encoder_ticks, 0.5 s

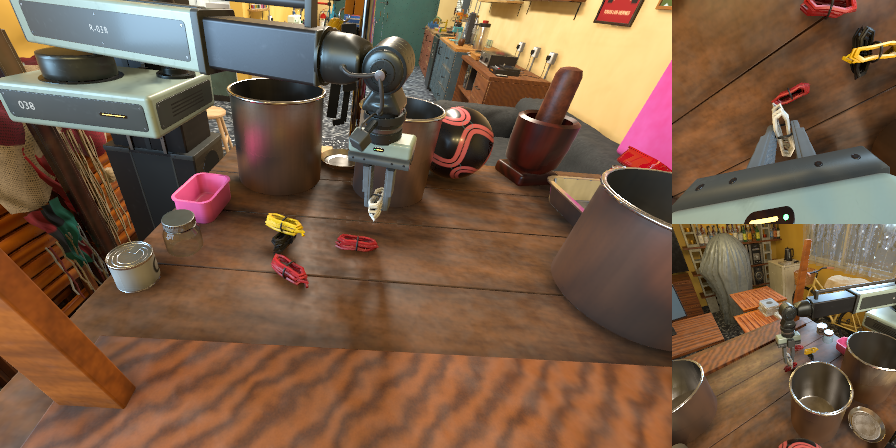R joints -75 183 8 -88 88, 194 699 112, -13 7 -99, -22 -97 -4, 26. Torso joints 765. Camera 761 667 447, -81 -7 -58, -13 99 7
1190,183,2142,1047,3049,26,765

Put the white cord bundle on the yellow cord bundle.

1245,82,2139,1029,3025,16,765
